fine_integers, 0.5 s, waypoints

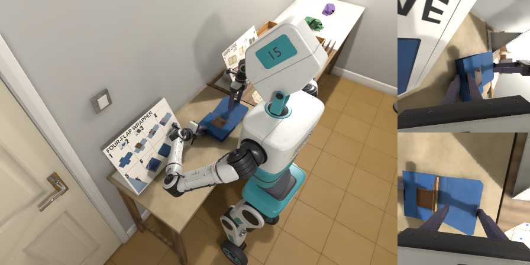R 446 -292 62, -1 20 -98, 7 -98 -20, 90. L 464 -27 27, 7 -82 -57, 4 -57 82, 23. Base. Camera -185 724 1207, 43 -47 -77, -74 -67 0
44573,-29248,6219,-29407,-1103,96,9013,46351,-2676,2715,21747,819,477,2279,0,0,0

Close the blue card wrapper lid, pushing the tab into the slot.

44358,-24740,15019,-26403,-1014,297,8019,46277,-2019,582,22343,941,380,1951,-12,3,0
